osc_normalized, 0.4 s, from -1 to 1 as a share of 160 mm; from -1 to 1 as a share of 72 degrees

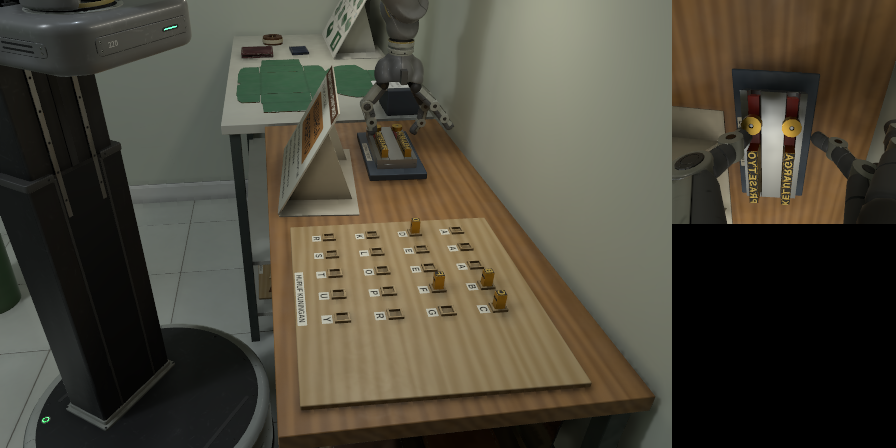R 408 548 886, -1 -1 -100, 85 53 -1, 80, tips 0 -55 176, 30 124 157, 0 48 178, -30 125 157. Base. Camera 843 -621 1372, -39 76 -53, 89 45 0

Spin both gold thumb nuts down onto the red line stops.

[-0.207, -0.104, -0.003, 0.000, 0.000, 0.000, 0.02, 0.000, 0.008, -0.001, 0.000, 0.000, 0.000, 0.000, 0.007, -0.001, 0.000, 0.000, 0.000, 0.000, 0.000, 0.002]
